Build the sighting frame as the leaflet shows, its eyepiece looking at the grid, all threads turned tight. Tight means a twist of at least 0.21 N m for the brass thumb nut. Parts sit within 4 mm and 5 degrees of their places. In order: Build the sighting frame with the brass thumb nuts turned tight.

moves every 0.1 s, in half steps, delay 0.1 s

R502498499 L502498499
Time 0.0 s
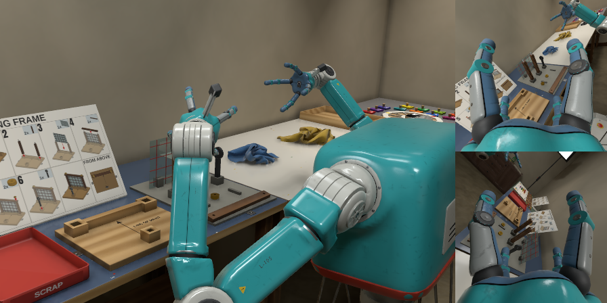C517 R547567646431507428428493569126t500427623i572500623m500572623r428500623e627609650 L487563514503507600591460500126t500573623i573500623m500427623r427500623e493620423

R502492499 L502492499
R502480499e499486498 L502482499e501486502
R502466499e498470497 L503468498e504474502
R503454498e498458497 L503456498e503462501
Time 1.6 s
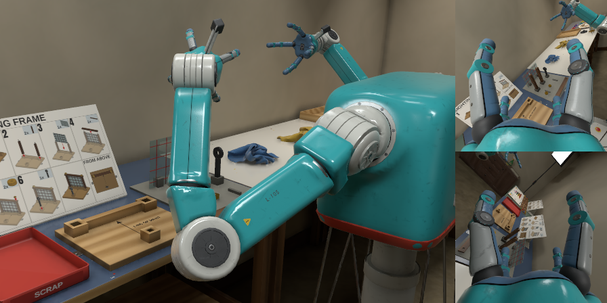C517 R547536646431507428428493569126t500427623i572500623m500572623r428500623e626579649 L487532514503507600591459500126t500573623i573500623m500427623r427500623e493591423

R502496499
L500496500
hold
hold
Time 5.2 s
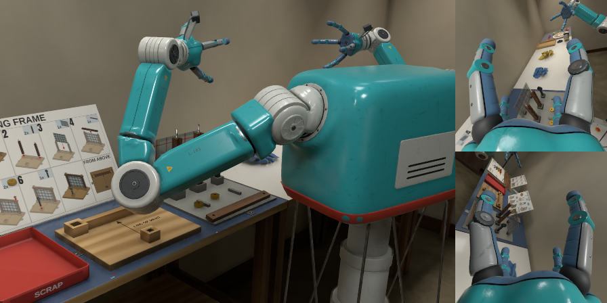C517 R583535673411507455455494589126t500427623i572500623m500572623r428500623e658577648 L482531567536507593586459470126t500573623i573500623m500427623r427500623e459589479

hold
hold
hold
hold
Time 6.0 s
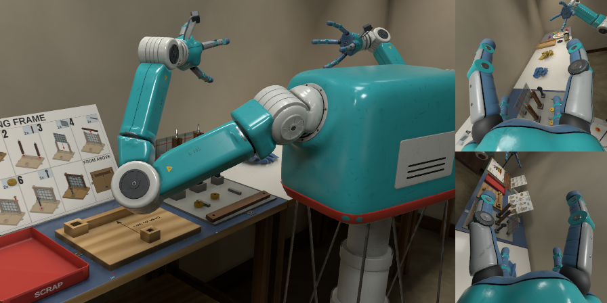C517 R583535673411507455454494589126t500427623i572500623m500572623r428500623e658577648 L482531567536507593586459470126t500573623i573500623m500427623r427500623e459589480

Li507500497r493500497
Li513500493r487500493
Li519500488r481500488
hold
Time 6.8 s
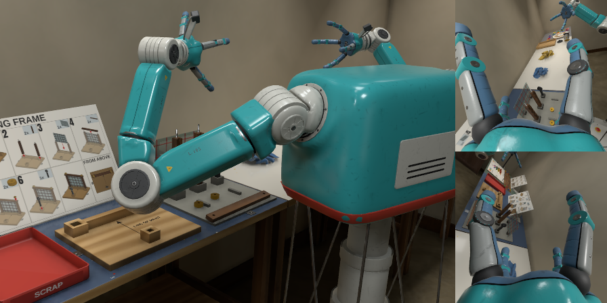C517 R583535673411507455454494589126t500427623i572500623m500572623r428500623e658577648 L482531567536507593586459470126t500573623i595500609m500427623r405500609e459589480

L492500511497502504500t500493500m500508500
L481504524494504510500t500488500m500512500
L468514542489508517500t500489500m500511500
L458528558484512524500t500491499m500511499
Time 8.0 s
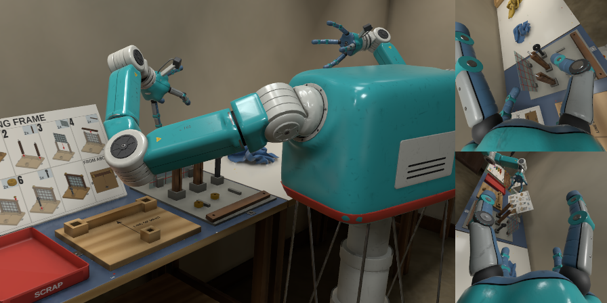C517 R583535673411507455455494589126t500427623i572500623m500572623r428500623e658577648 L462571594545559567585494448069t500546623i596500608m500463623r404500608e452580499

L485600533482524525500t500489500m500504500
L496588531485518519500t500488500
L507570530491512514500t500492498i499500501m500515496r501500501
L517556527497506506500t500497500i501500500m500501500r499500500
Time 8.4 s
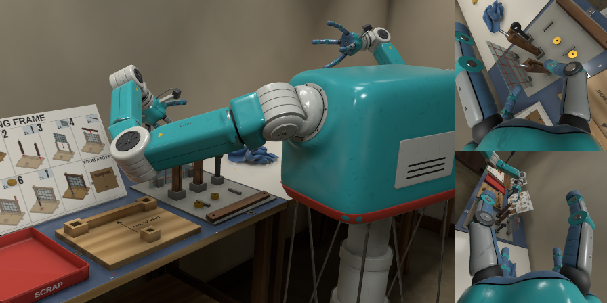C517 R583535673411507455455494589126t500427623i572500623m500572623r428500623e658577648 L460593601544574550575499434051t500533623i596500608m500469623r404500609e453581509

L519542524499502503500t500491498i499500501m500511497r501500501e516526521
L519532519t500499501i500500499m500494502r500500499
L516520514m500495501
L511512508i503500498r497500498
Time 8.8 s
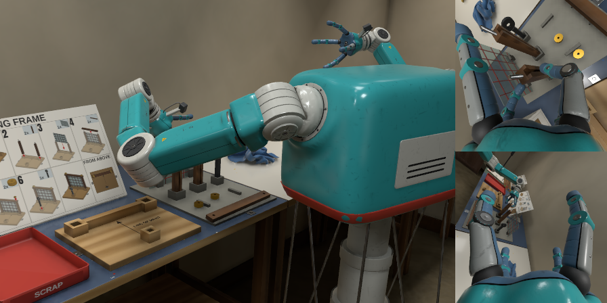C517 R583535673411507455455494589126t500427623i572500623m500572623r428500623e658577648 L463603607544575549574500433040t500528623i594500610m500474622r406500610e456585514

Lr498500498
Lr497500497
Li501500499r499500499
hold
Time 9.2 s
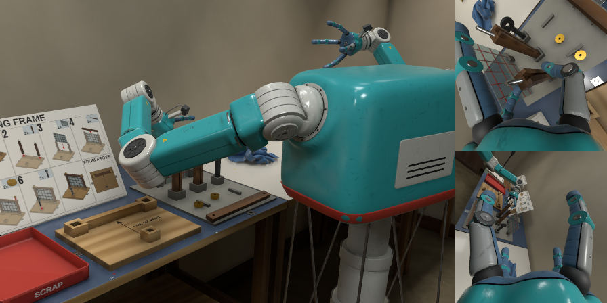C517 R583535673411507455454494589126t500427623i572500623m500572623r428500623e658577648 L464604608544575549574500433047t500530623i597500608m500470623r404500609e457586514

L502498499
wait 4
L501496497
L501494497
L501494497
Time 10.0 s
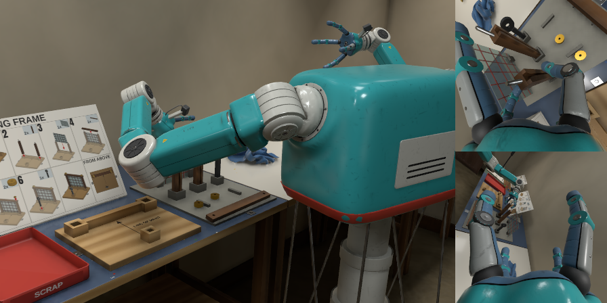C517 R583535673411507455454494589126t500427623i572500623m500572623r428500623e658577648 L464604608544575549574500433047t500530623i597500608m500470623r404500608e457587514

hold
hold
Lt500495500m500504500
L502496499m500505500
L502494499t500494500m500505500
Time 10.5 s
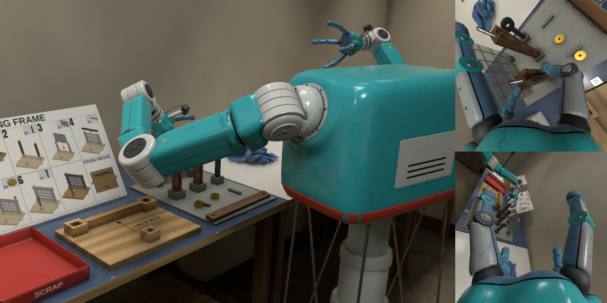C517 R583535673411507455454494589126t500427623i572500623m500572623r428500623e658577648 L464604607544575549574500433041t500527623i597500608m500472623r404500608e457586514

L502494499500502500500t500494500m500505500
L502494499t500495500m500505500
Lt500494500m500505500
L502496499t500495500m500505500
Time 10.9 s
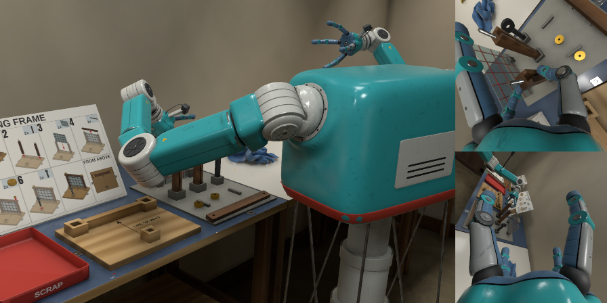C517 R583535673411507455454494589126t500427623i572500623m500572623r428500623e658577648 L464603608544575549574500432031t500521623i597500608m500477623r404500608e457586514

Lt500495500m500505500
Lt500495500m500505500
Lt500495500m500505500
Lm500505500
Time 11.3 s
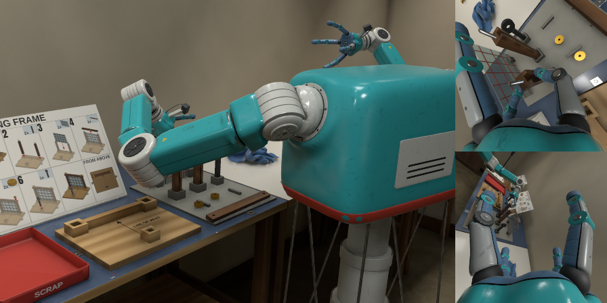C517 R583535673411507455454494589126t500427623i572500623m500572623r428500623e658577648 L465603608544575549574500432020t500515624i597500608m500482624r404500608e457586515

Lt500487493i498500502m500519490r502500502
Lt500476482i495500504m500535473r505500504
Lt500468472i495500504m500542457r505500504
Li495500504m500541459r505500504
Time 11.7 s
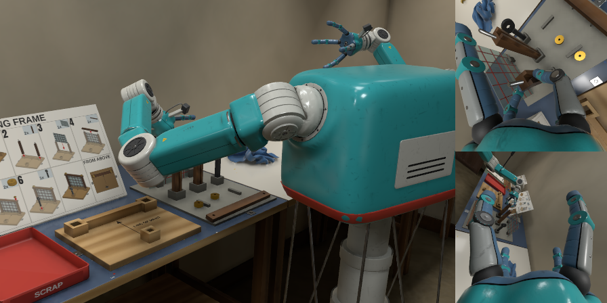C517 R583535673411507455454494589126t500427623i572500623m500572623r428500623e658577648 L464603608544575549574500432015t500512622i594500611m500484623r407500611e457586515

Lt500471475i495500504r505500504
L502494499i495500504r505500504
L501486497t500471476i494500504r506500504
L501474497i494500504r506500504
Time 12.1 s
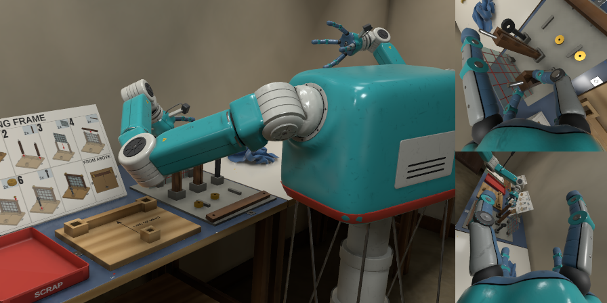C517 R583535673411507455454494589126t500427623i572500623m500572623r428500623e658577648 L465603608544575549574500432014t500512622i588500615m500484623r412500615e457586515

L500456496500498500500i494500504r505500503
L495442491500496500500i494500503r505500503
L485440476500486500500
L471448459500474500500
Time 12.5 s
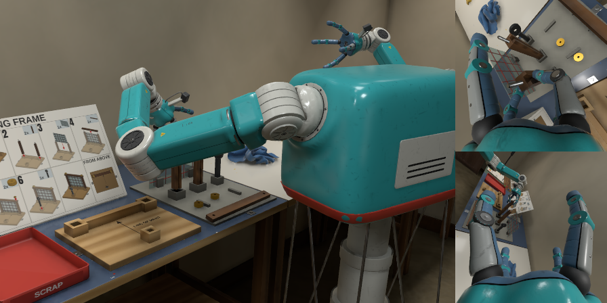C517 R583535673411507455454494589126t500427623i572500623m500572623r428500623e658577648 L464593606543575550576501435014t500512622i581500620m500484623r418500619e455582515

L452466435500460500500i496500502r502500501
L438482417500448500500e492498394
L430492406500440500500e500498380
L428496402500438500500r502500501e509494380
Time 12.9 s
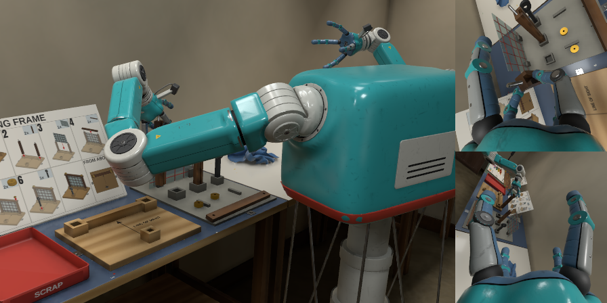C517 R583535673411507455454494589126t500427623i572500623m500572623r428500623e658577648 L452587592524575561593501463014t500512622i577500621m500484623r421500620e452579499

L426496401501436502500
L424498402501436502500
L426498403500436500500e525486410
L427498405500436500500e528494424
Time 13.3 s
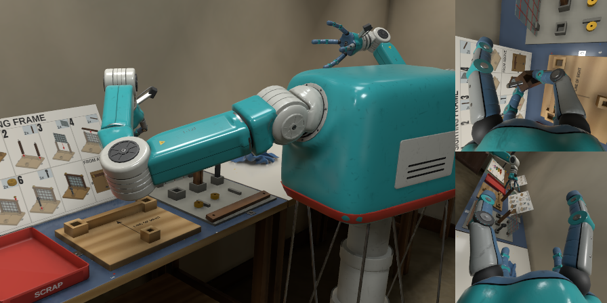C517 R583535673411507455454494589126t500427623i572500623m500572623r428500623e658577648 L432587568488575565599501517014t500512622i576500622m500484623r422500621e457576469

L426498406499436503500e527494436
L426498406499438503500e527498448
L432502414500442500500e522504461
L440506425500448500500e517504473
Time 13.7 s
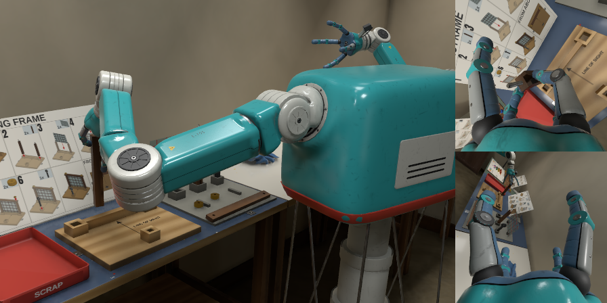C517 R583535673411507455454494589126t500427623i572500623m500572623r428500623e658577648 L418587550462575555584502555014t500512622i576500622m500484623r422500621e461575459

L456512446498462501500e512508485
L472514465498476501500
L488514481500488500500
L496510493t500472477m500541458r501500500
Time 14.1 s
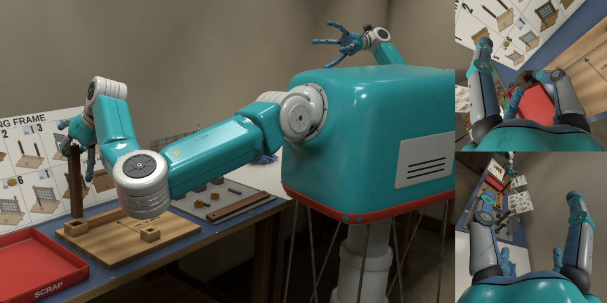C517 R583535673411507455454494589126t500427623i572500623m500572623r428500623e658577648 L409591539450575543567502574014t500512622i576500622m500484623r422500621e465577454

hold
L502500499
Lm500541459r502500501
hold
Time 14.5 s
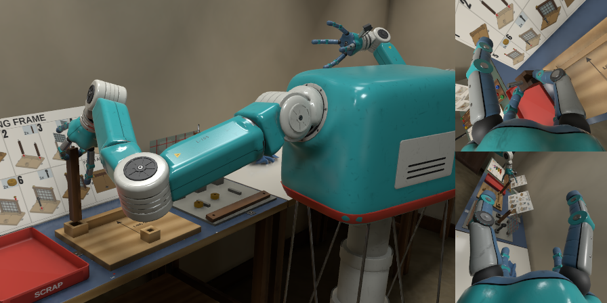C517 R583535673411507455454494589126t500427623i572500623m500572623r428500623e658577648 L409592539450575543567502574014t500512622i576500622m500484622r423500621e465578454

hold
hold
L500500500500498500500
L501504502
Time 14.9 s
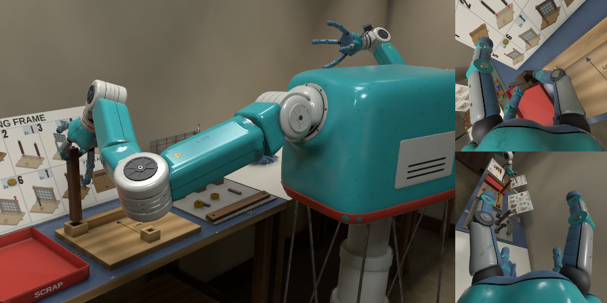C517 R583535673411507455455494589126t500427623i572500623m500572623r428500623e658577648 L409592539450575543567502574014t500512622i576500622m500484622r425500622e465578454

L502506504
L501506502
L500508500
L502508499
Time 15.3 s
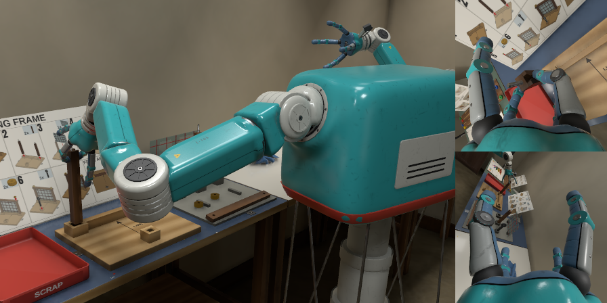C517 R583535673411507455455494589126t500427623i572500623m500572623r428500623e658577648 L409594539449575543566502575014t500512622i576500622m500484622r425500622e465579455

L502508499
L502508499
L502508499
L501508497
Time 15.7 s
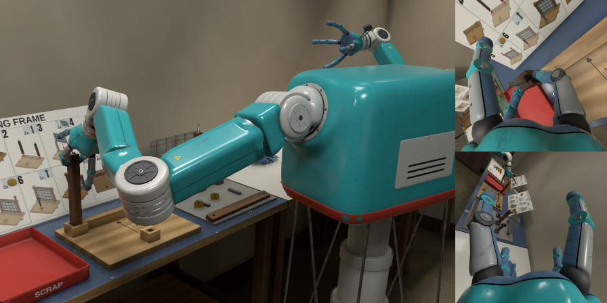C517 R583535673411507455454494589126t500427623i572500623m500572623r428500623e658577648 L409596539449575543566502575014t500512622i576500622m500484622r425500622e466580455

L501510497
L500510500
L500508500
L502506499
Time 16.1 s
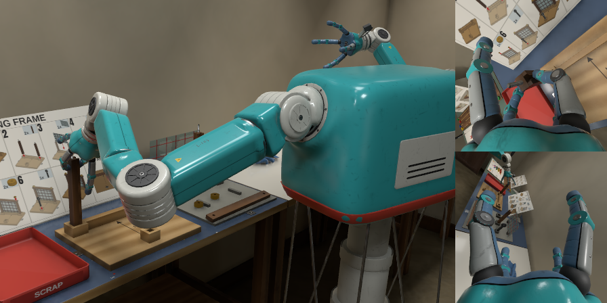C517 R583535673411507455454494589126t500427623i572500623m500572623r428500623e658577648 L409599539449575543566502575014t500512622i576500622m500484622r425500622e466581454

L502508499
L502508499
L499506498
hold
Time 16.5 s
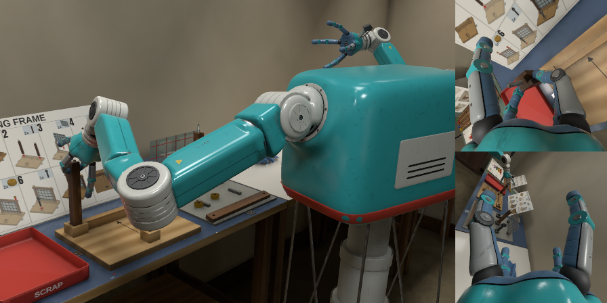C517 R583535673411507455454494589126t500427623i572500623m500572623r428500623e658577648 L409601539449575543566502575014t500512622i576500622m500484622r425500622e467582454

hold
L502502499
Lt500472478m500541458
L500498500500500500500
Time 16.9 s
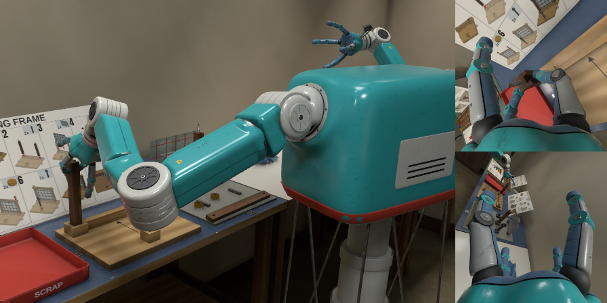C517 R584535673411507455455494589126t500427623i572500623m500572623r428500623e658577648 L409601539449575543566502575014t500512622i576500622m500484622r425500622e467582454

hold
L501498497
hold
hold
L500498500
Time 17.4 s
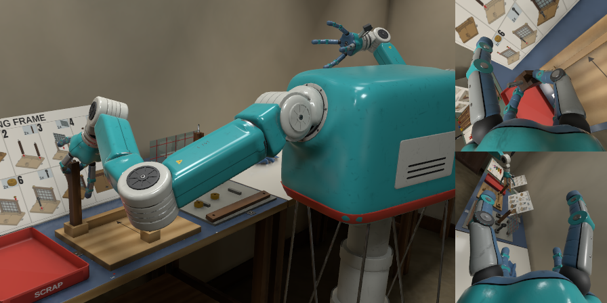C517 R584535673411507455454494589126t500427623i572500623m500572623r428500623e658577648 L409601539449575543566502575014t500512622i576500622m500485622r425500622e467582454

Lt500474481m500539463
Lt500487493m500522487
L501498497t500501500m500500501
Lt500501500m500499500
Lt500502500m500498500
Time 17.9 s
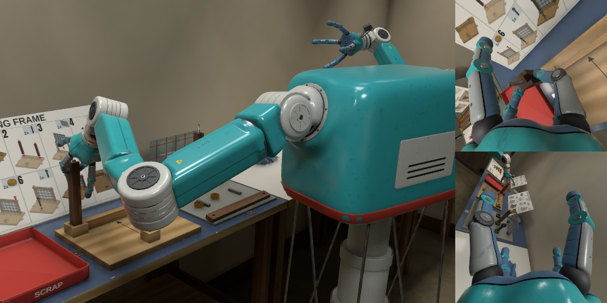C517 R584535673411507455454494589126t500427623i572500623m500572623r428500623e658577648 L409601539449575543566502575018t500514623i576500622m500483623r425500622e467582454

L502498499t500503499m500497499
L504496498t500511500i508500496m500491500r492500496
L510486493t500514500i512500493m500488500r488500494
L518472486t500511501i514500491m500491500r485500491
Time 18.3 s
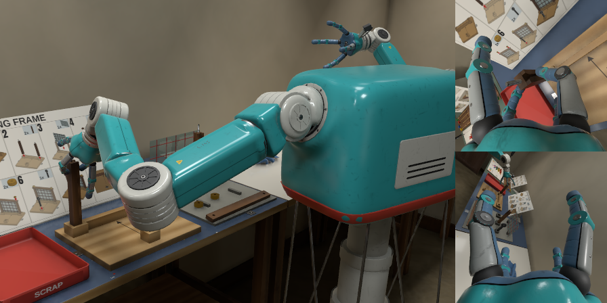C517 R583535673411507455454494589126t500427623i572500623m500572623r428500623e658577648 L409601539449575543566502575031t500522622i580500620m500477623r421500621e467582454

L531456486i511500492r487500491
L546442494i509500493
L559434514i506500495r494500495
L566434540i504500497
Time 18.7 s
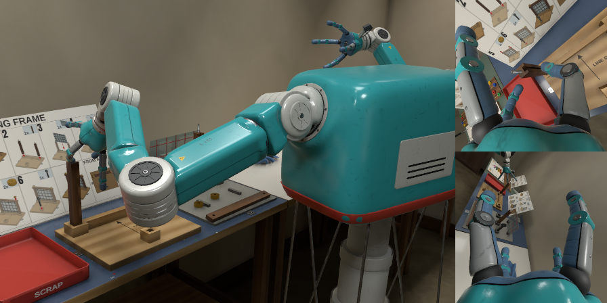C517 R583535673411507455454494589126t500427623i572500623m500572623r428500623e658577648 L417591537449575543566502575045t500530623i593500611m500471623r407500612e468579451

L570438565499502498500i503500498
L573444579r499500498
L568450577499500498500
L559460569r499500499
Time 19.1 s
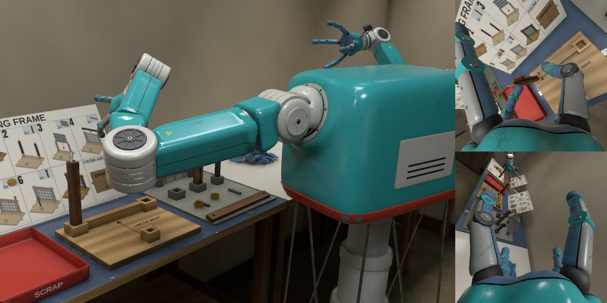C517 R583535673411507455455494589126t500427623i572500623m500572623r428500623e658577648 L433578552450575543567502575046t500530623i597500608m500471623r405500610e459567460

L556466563501500497500e467442567
L557472565501502497500r498500498
L561478569501502497500r497500497
L567486580e478512625
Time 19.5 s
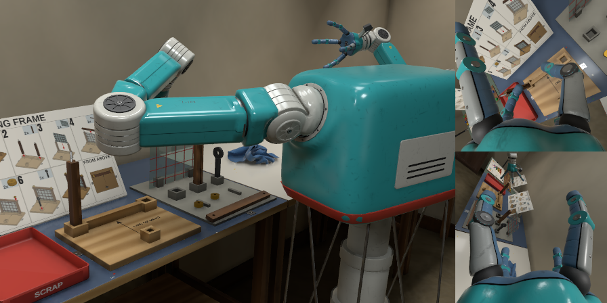C517 R584535673411507455455493589126t500427623i572500623m500572623r428500623e658577648 L445572566450576543566501575046t500530623i596500608m500471623r406500611e451556476

L573496588499502498500e486498632
L580508591e495476623
L580520591499502498500e507474621
L576532589e514492612
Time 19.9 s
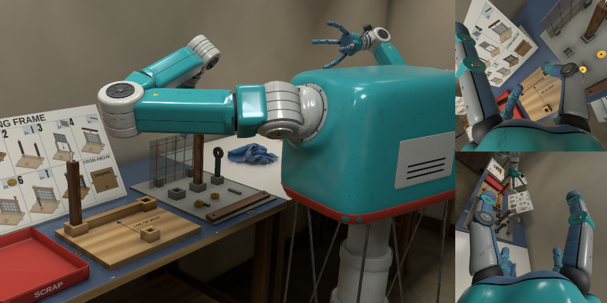C517 R583535673411507455455494589126t500427623i572500623m500572623r428500623e658577648 L461573586452577542567501574046t500530623i596500608m500471623r407500611e447555503

L574544585e523500608
L572550584e532506603
L571552583501500497500
L562552576
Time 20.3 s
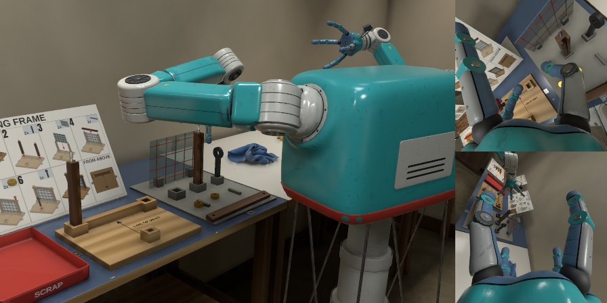C517 R583535673411507455455494589126t500427623i572500623m500572623r428500623e658577648 L476583605452577542567501574046t500530623i596500608m500471623r407500611e452554528

L546552566499502498500
L524548555
L504544541
L490542528
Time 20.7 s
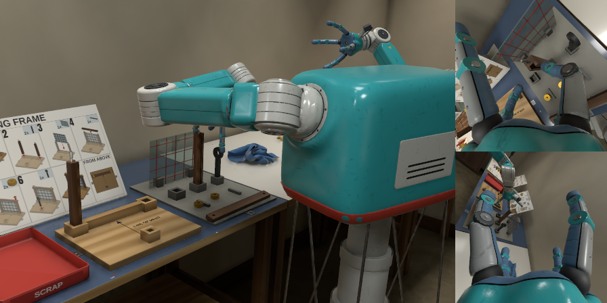C517 R584535673411507455455494589126t500427623i572500623m500572623r428500623e658577648 L484595620453578541567501574046t500530623i596500608m500471623r407500611e460560543

L483536520
L483528516
L489518508
L493508504
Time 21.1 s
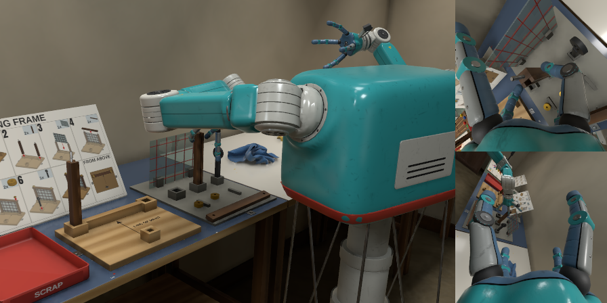C517 R583535673411507455455494589126t500427623i572500623m500572623r428500623e658577648 L481602624454578542567501574046t500530623i596500608m500471623r407500611e462564544

L498502501
hold
hold
hold
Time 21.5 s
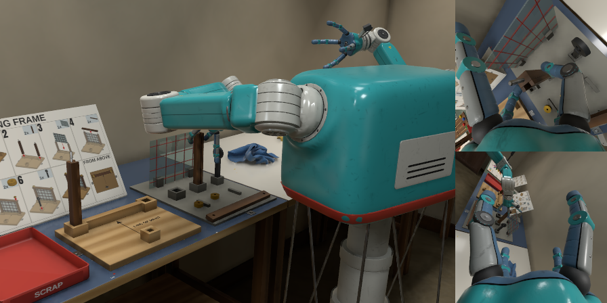C517 R583535673411507455455494589126t500427623i572500623m500572623r428500623e658577648 L480603625454578542568501574046t500530623i596500608m500471623r407500611e462565544

hold
Lt500495500m500504500r497500497
L502496499503500501500
Lt500495500m500504500
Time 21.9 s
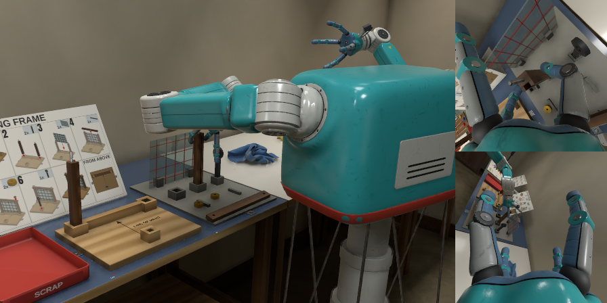C517 R583535673411507455455494589126t500427623i572500623m500572623r428500623e658577648 L480603625454578542568500574042t500527623i596500608m500472623r407500611e462565544

L503496496t500495500m500505500
L503496496502500499500t500495500
L502496499t500495500m500505500r497500497
L502496499t500495500m500505500
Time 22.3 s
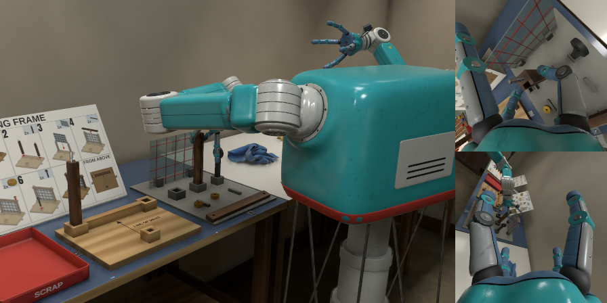C517 R583535673411507455455494589126t500427623i572500623m500572623r428500623e658577648 L481603625454577543568499574030t500521623i596500608m500477623r407500611e462565544

L502496499501500502500t500495500m500505500
Lt500495500m500505500
Lt500495500m500505500
Lm500505500
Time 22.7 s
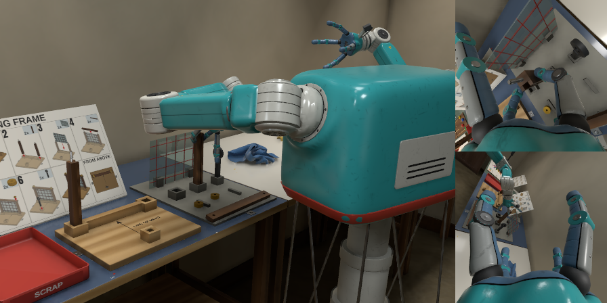C517 R583535673411507455455494589126t500427623i572500623m500572623r428500623e658577648 L481603625453577543568499574020t500515624i596500608m500482623r407500612e462565544

Lt500487493i499500501m500518490r498500498
Lt500476483i496500503m500534474r501500500
Lt500468472i494500505m500542458r503500502
Lt500469474i495500504m500541460r504500503
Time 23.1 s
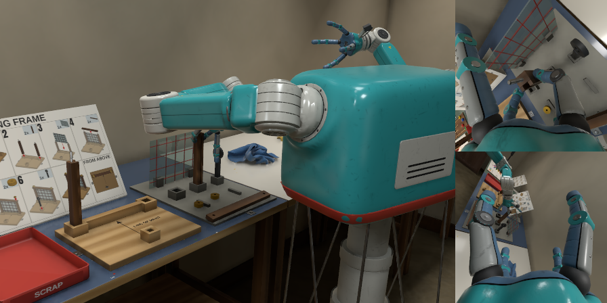C517 R583535673411507455455494589126t500427623i572500623m500572623r428500623e658577648 L481603625453577543568499574015t500513623i594500611m500484623r410500613e462565544

Lt500469474i495500504m500542459r503500502
L501494497t500470475i495500504
L502486499i494500504r501500500
L502474499
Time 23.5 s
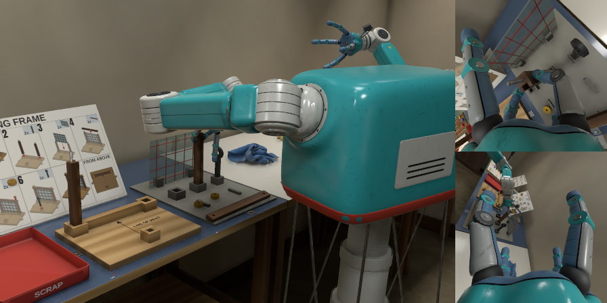C517 R583535673411507455455494589126t500427623i572500623m500572623r428500623e658577648 L481603625453577543568499574015t500512622i588500615m500484623r417500619e462565544

L498456496500502500500
L496440493500506500500i495500503
L488440481500516500500
L476450467500528500500
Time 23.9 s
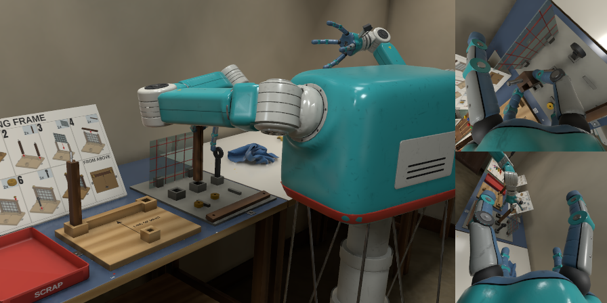C517 R583535673411507455454494589126t500427623i572500623m500572623r428500623e658577648 L480593624455577545570499571015t500512622i583500619m500484623r419500620e461561543

L461466451500544500500
L452482439500558500500
L448494430500566500500
L444496428500570500500
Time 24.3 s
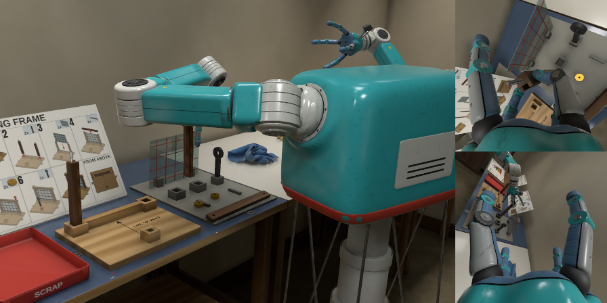C517 R583535673411507455454494589126t500427623i572500623m500572623r428500623e658577648 L472588613474577558591500542015t500512622i580500620m500484623r419500620e451556524

L447496433500566500500
L450496438500562500500
L450496440500560500500
L450496443503558501500
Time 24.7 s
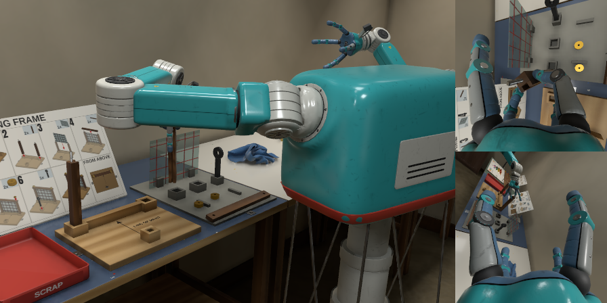C517 R583535673411507455454494589126t500427623i572500623m500572623r428500623e658577648 L461588599503577563600500494015t500512622i580500620m500484623r419500620e447550496

L451496445503558501500e504512455
L451500442500562500500e504528473
L452506439498564501500
L461510452501552502500
